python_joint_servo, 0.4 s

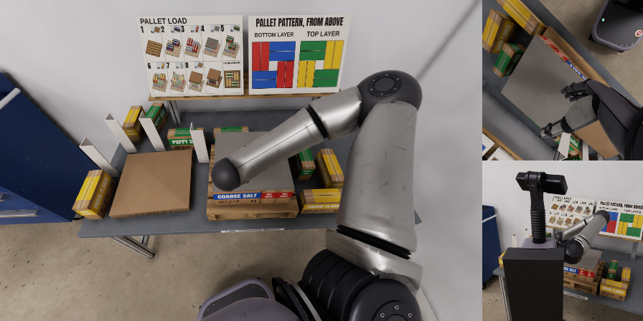R joints 124 41 43 134 -119 -79 -58, 445 -186 309, 82 -51 -26, -27 5 -96, 74, tips 12 -4 105, 18 82 106, 3 83 106, -10 83 103. Torso joints 783. Base. Head -23 53. Camera 117 -31 788, 56 -23 -80, -39 -92 0
arm.servo_j([2.172, 0.719, 0.753, 2.336, -2.083, -1.383, -1.008])
arm.gripper.move(0.074)
arm.move_thumb(0.012, -0.004, 0.105)
arm.move_index(0.018, 0.082, 0.106)
arm.move_middle(0.003, 0.083, 0.106)
arm.move_ring(-0.010, 0.083, 0.103)
torso.move(0.783)
base.move(0.000, 0.000, 0.000)
head.move(-0.401, 0.921)

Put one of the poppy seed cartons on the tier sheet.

arm.servo_j([2.172, 0.722, 0.752, 2.336, -2.084, -1.382, -1.010])
arm.move_thumb(0.012, -0.004, 0.104)
arm.move_index(0.017, 0.082, 0.106)
arm.move_ring(-0.010, 0.083, 0.102)
base.move(0.110, 0.045, -0.154)
